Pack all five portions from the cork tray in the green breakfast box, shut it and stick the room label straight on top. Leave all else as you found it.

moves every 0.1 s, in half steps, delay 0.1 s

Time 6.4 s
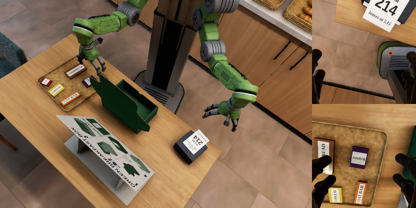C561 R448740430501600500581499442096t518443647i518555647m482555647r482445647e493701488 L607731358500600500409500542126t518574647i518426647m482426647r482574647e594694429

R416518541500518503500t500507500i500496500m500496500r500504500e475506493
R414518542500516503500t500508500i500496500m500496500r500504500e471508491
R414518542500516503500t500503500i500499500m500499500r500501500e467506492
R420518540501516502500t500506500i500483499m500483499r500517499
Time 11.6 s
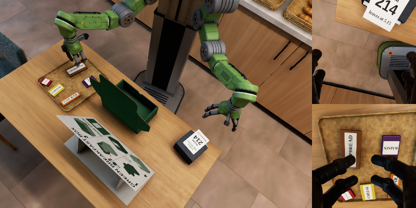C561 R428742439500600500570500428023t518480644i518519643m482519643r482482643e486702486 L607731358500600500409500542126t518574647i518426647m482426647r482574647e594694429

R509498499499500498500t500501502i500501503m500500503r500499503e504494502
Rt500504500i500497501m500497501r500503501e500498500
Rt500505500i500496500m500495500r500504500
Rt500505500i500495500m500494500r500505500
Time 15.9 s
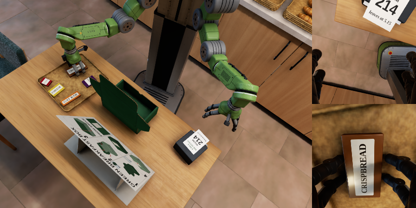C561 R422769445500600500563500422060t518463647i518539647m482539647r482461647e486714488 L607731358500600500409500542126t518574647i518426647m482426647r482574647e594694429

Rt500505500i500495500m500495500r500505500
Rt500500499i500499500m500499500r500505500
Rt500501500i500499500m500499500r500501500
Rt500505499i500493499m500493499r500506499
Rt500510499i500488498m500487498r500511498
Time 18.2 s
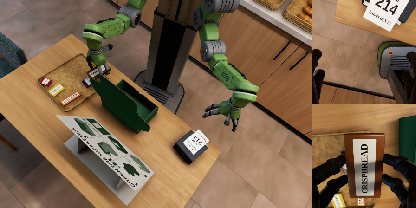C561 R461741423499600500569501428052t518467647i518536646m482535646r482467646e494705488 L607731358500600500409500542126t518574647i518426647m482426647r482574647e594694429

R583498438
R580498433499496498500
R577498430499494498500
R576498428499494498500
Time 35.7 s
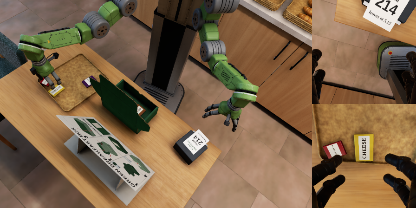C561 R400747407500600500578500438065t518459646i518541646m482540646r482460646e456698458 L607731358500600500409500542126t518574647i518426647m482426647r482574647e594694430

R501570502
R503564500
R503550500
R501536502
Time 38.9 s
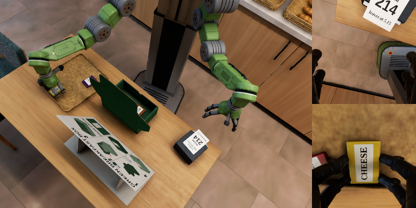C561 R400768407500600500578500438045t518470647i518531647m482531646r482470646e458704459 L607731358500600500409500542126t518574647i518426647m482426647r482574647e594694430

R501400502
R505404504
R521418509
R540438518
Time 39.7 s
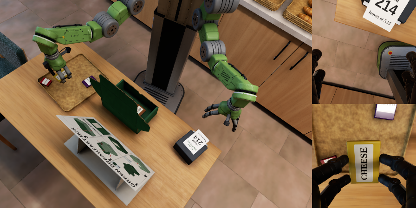C561 R416741414499600499578500438045t518470647i518531647m482531646r482470646e467702465 L607731358500600500409500542126t518574647i518426647m482426647r482574647e594694430

R600502544
R601500541502502496500
R598500530
R596502517
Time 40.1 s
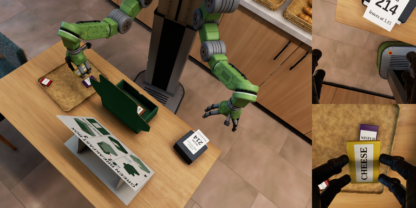C561 R438740422499600499578500437045t518470647i518531647m482531646r482470646e482706477 L607731358500600500409500542126t518574647i518426647m482426647r482574647e594694430

R593502499502500499500
R592502483
R590500465
R589500449
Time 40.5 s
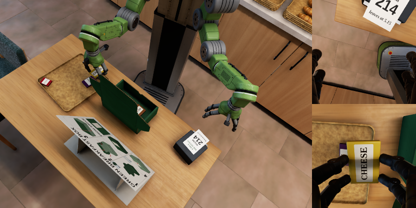C561 R458741421499600500578501437045t518470647i518531647m482531646r482470646e492707484 L607731358500600500409500542126t518574647i518426647m482426647r482574647e594694429

R587500440500502497500
R586500438
R585498436
R586498435
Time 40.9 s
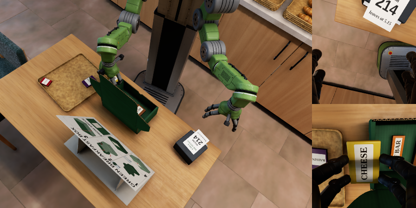C561 R477741407499600501577501436045t518470647i518531647m482531646r482470646e494706478 L607731358500600500409500542126t518574647i518426647m482426647r482574647e594694429

R586498435
R585498436
R585498436
R583502438
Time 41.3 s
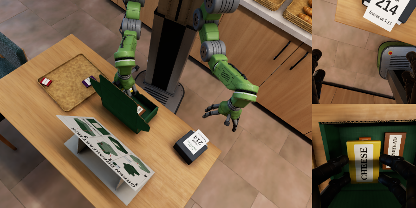C561 R495741392499600501577501436045t518470647i518531647m482531646r482470646e497706466 L608731358500600500409500542126t518574647i518426647m482426647r482574647e594694430

R569516448
R549534462497502500500
R526556481
R511572495
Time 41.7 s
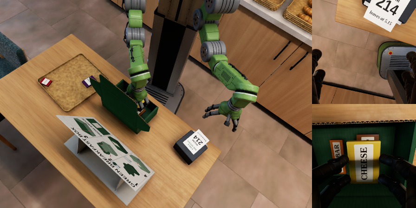C561 R509747382499600501577501436045t518470647i518531647m482531646r482470646e503708455 L608731358500600500409500542126t518574647i518426647m482426647r482574647e594694430

R501576502
R500570503
R498556504
R500536503
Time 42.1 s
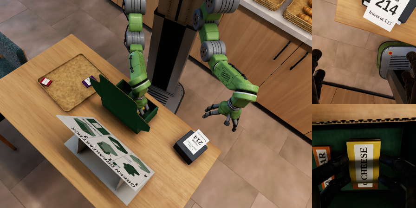C561 R510763381499600501577501436045t518470647i518531647m482531646r482470646e503715456 L607731358500600500409500542126t518574647i518426647m482426647r482574647e594694430

R500518503
hold
hold
hold
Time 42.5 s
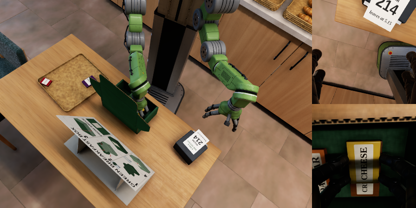C561 R510766381500600500577500436045t518470647i518531647m482531646r482470646e503716457 L608731358500600500409500542126t518574647i518426647m482426647r482574647e594694430

hold
R497500502
hold
R497500502
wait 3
Rt500505499i500492499m500493499r500507499
Rt500501500i500499500m500499500r500501500
Rt500499500i500501500m500501500r500499500
Rt500498500i500502500m500501500r500498500
Rt500498500i500502500m500502500r500498500
Rt500497500i500502500m500502500r500497500
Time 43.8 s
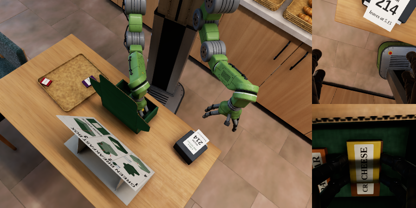C561 R509766381500600500577500436048t518468647i518533647m482533647r482468647e503717457 L608731358500600500409500542126t518574647i518426647m482426647r482574647e594694430

Rt500494500i500505500m500506500r500495500
Rt500495500i500504500m500504500r500495500
Rm500503500
hold
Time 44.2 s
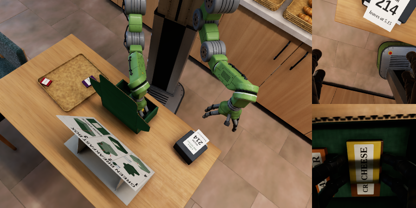C561 R509766381500600500576500436057t518463647i518537647m482537647r482464647e503717457 L608731358500600500409500542126t518574647i518426647m482426647r482574647e594694430

R500480503
R500444503
R500418503
R498410504
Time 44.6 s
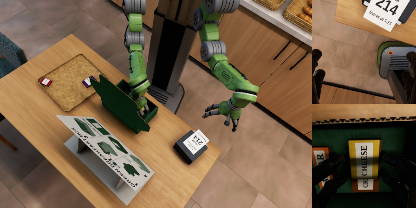C561 R509761382500600500577500436059t518462647i518538647m482537646r482462647e503716457 L608731358500600500409500542126t518574647i518426647m482426647r482574647e594694430

R490420507t500496500i500504500m500504500r500496500
R476436515
R457458529502502499500t500497500r500497500
R438482544502504499500
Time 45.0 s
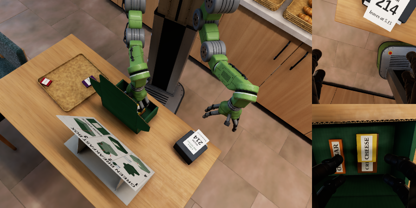C561 R507744383500600499576500436064t518459647i518540647m482540647r482460647e502709455 L608731358500600500409500542126t518574647i518426647m482426647r482574647e594694430

R423498553
R418504557501504502500
R418504557501506502500
R416506555
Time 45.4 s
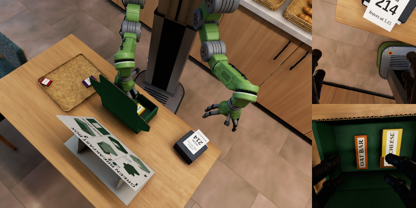C561 R491742393500600499575499433066t518459647i518541647m482541646r482459647e497708465 L607731358500600500409500542126t518574647i518426647m482426647r482574647e594694430

R416506555501504502500
R418506557501506502500
R418506557
R418506557503504500500
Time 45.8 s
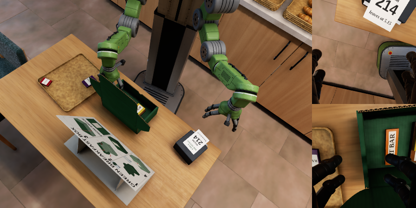C561 R473743405500600499572499431066t518459647i518541647m482541646r482459647e493709475 L608731358500600500409500542126t518574647i518426647m482426647r482574647e594694430

R418506557503506500500
R416508555501506502500
R416506555
R418506557501504502500
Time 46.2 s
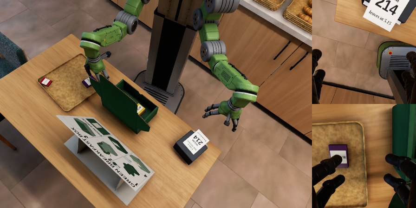C561 R455745417500600500570500428066t518459647i518541647m482541646r482459647e490709480 L607731358500600500409500542126t518574647i518426647m482426647r482574647e594694430

R435504547501504502500
R468502523
hold
R501500502
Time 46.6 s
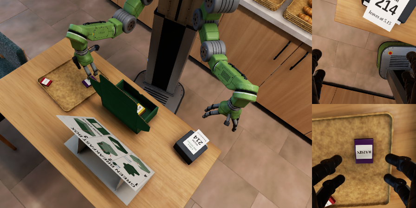C561 R442746426500600500568500427066t518459647i518541647m482541646r482459647e488709483 L607731358500600500409500542126t518574647i518426647m482426647r482574647e594694430

hold
R501514502
R501542502e505518506
R501564502
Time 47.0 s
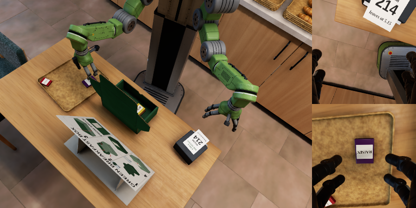C561 R442747426500600500568500427066t518459647i518541647m482541646r482459647e488710483 L608731358500600500409500542126t518574647i518426647m482426647r482574647e594694430

R501572502
R500564500
R500552500
R501540502
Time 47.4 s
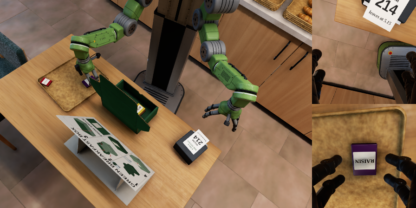C561 R442762426500600501568501427066t518459647i518541647m482541646r482459647e489717484 L607731358500600500409500542126t518574647i518426647m482426647r482574647e594694429

R501530504
R501520504
hold
R500500500
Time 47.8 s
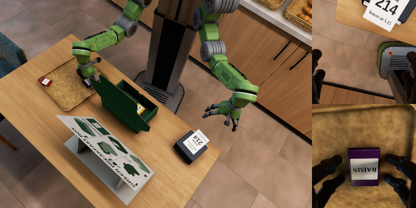C561 R442769426500600501568500427066t518459647i518541647m482541646r482459647e490719485 L607731358500600500409500542126t518574647i518426647m482426647r482574647e594694430

hold
Rt500505500i500495500m500495500r500505500
hold
R500500503t500505500m500495500r500505500
Rt500505500i500495500m500495500r500505500
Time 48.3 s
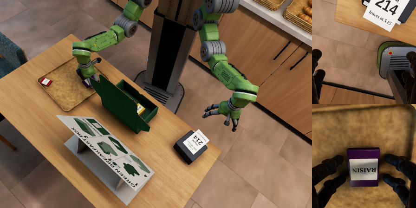C561 R442769426500600500568500427061t518462647i518539647m482538646r482462647e490719485 L607731358500600500409500542126t518574647i518426647m482426647r482574647e594694429

Rt500505500i500495500m500495500r500505500
Rt500505500i500495500m500495500r500505500
Rt500505500i500495500m500495500r500505500
Rt500505500i500495500m500495500r500505500
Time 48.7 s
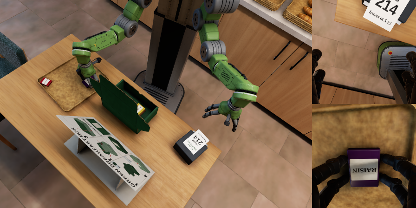C561 R442769426500600500568500427051t518468647i518535647m482533647r482467647e490719485 L607731358500600500409500542126t518574647i518426647m482426647r482574647e594694429

Rt500501500i500495500m500500501r500501500
Rt500503499i500496499m500496499r500504499
Rt500506498i500491498m500490498r500509498
Rt500510497i500487497m500485496r500514496
Rt500510498i500486497r500514497
hold
Rm500486497
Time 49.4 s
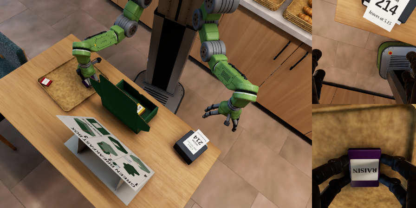C561 R442769426500600500568500427045t518471646i518532646m482531646r482470646e490719485 L607731358500600500409500542126t518574647i518426647m482426647r482574647e594694429

hold
hold
R500458503
R500418503
R500404500
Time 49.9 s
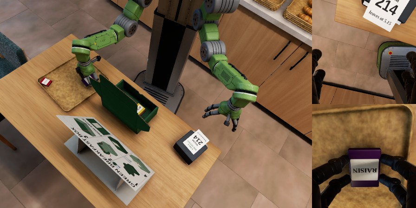C561 R442763426499600500568500427045t518471647i518532646m482531646r482470646e490718485 L607731358500600500409500542126t518574647i518426647m482426647r482574647e594694429

R504408499
R516420491
R532436482
R554460469502498499500
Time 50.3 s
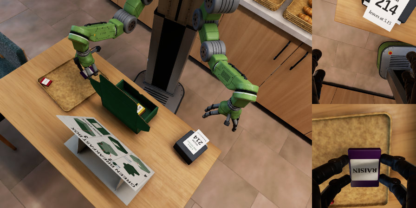C561 R444746425499600500568500427045t518471647i518532646m482531646r482470646e488710483 L607731358500600500409500542126t518574647i518426647m482426647r482574647e594694429

R573480457499496498500
R583492450499494498500
R589498449
R589500449500496500500
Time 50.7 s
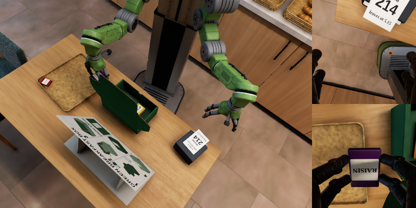C561 R461741415499600500570501429045t518471647i518532646m482531646r482470646e491706480 L607731358500600500409500542126t518574647i518426647m482426647r482574647e594694429

R589500449499494498500
R587498447499494498500
R587498447499496498500
R589500449499496498500
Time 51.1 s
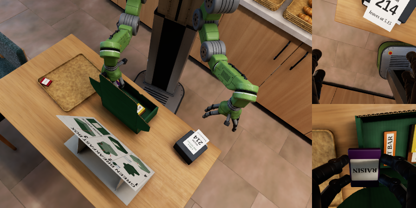C561 R480741403499600501573501432045t518471647i518532646m482531646r482470646e494706474 L607731358500600500409500542126t518574647i518426647m482426647r482574647e594694429

R590498447499494498500
R589498449
R586500448498496497500
R574512456498494497500
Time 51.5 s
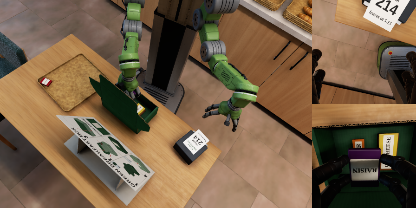C561 R497741392499600501575502434045t518471647i518532646m482531646r482470646e499706464 L608731358500600500409500542126t518574647i518426647m482426647r482574647e594694430

R557528466
R535548480
R514564492497500500500
R503570500
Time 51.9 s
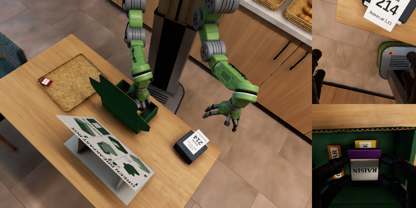C561 R511750384499600501577501436045t518471647i518532646m482531646r482470646e503710456 L608731358500600500409500542126t518574647i518426647m482426647r482574647e594694430

R498566501
R497552502
R497534502
R497516502
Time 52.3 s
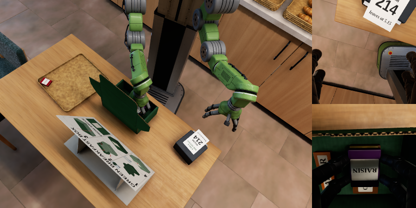C561 R511763384499600501577501436045t518471647i518532646m482531646r482470646e503716458 L608731358500600500409500542126t518574647i518426647m482426647r482574647e594694430

hold
hold
Rt500507498i500490498m500489498r500510498
Rt500502500i500497500m500496500r500503500
R500500503t500499500i500501500m500501500r500499500
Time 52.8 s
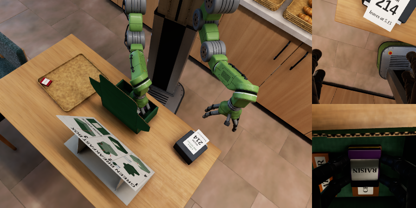C561 R511764384500600500577500436047t518470647i518533647m482532647r482469647e503717459 L608731358500600500409500542126t518574647i518426647m482426647r482574647e594694430

Rt500499500i500501500m500501500r500499500
Rt500498500i500502500m500502500r500498500
Rt500498500i500502500m500502500r500498500
Rt500493500i500506500m500506500r500494500
Ri500505500m500505500
Ri500502500m500503500
hold
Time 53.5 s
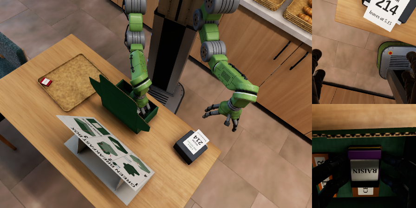C561 R511764384500600500577500436056t518465647i518537647m482536647r482465647e503717459 L608731358500600500409500542126t518574647i518426647m482426647r482574647e594694430

R498492501
R498458501
R500422503
R496410505
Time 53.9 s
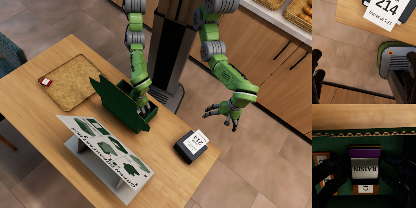C561 R511760384500600500577500436060t518462647i518538647m482538646r482463647e503716458 L608731358500600500409500542126t518574647i518426647m482426647r482574647e594694430

R488418511t500499500i500501500m500501500r500498500
R469438525502510499500
R449460539502520499500
R430480553501524502500
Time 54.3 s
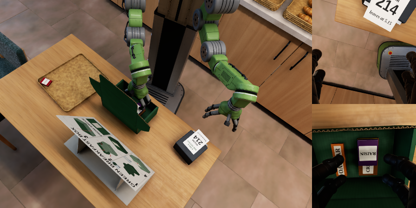C561 R508743386500600499575500433061t518461647i518538647m482538646r482462647e502709458 L608731358500600500409500542126t518574647i518426647m482426647r482574647e594694430

R417494560501526502500
R414500565502528499500
R415500564503530500500
R415500564501530502500
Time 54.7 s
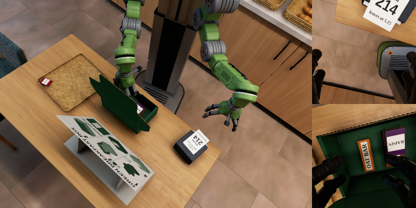C561 R491741398501600499561499420061t518461647i518539647m482539646r482461647e497707470 L607731358500600500409500542126t518574647i518426647m482426647r482574647e594694430

R415500564501528502500
R414500565501528502500
R412500563501530502500
R413502560501530502500
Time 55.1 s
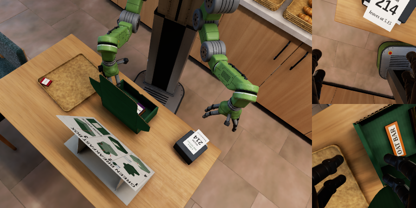C561 R473741411500600499542499409061t518461647i518539647m482539646r482461647e494707480 L608731358500600500409500542126t518574647i518426647m482426647r482574647e594694429

R413502557503528500500
R412502549503528500500
R409502538501528502500
R404504525501530502500
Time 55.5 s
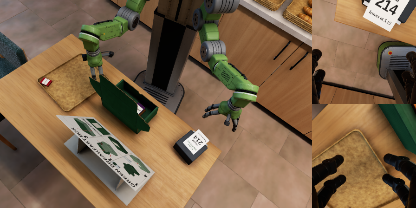C561 R454741423501600500521499402061t518461647i518539647m482539646r482461647e491706484 L607731358500600500409500542126t518574647i518426647m482426647r482574647e594694429

R402506514501530502500
R400506501501528502500
R397506493500528503500
R397506490500528503500
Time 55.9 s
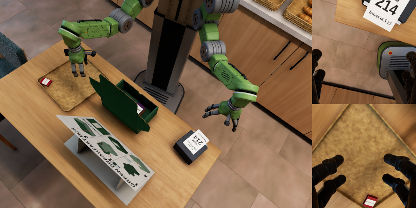C561 R433742426501600500500500400061t518461647i518539647m482539646r482461647e482707478 L607731358500600500409500542126t518574647i518426647m482426647r482574647e594694429

R397508490500528503500
R399506489500530503500
R397506488500530503500
R397506488500528503500
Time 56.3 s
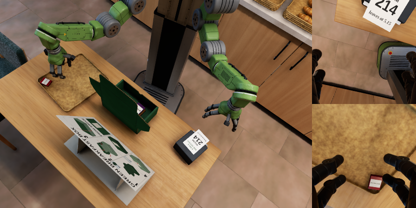C561 R411745423501600501478501402061t518461647i518539647m482539646r482461647e466706470 L607731358500600500409500542126t518574647i518426647m482426647r482574647e594694430

R404504490498526504500
R442500495498516504500
R480498500
hold
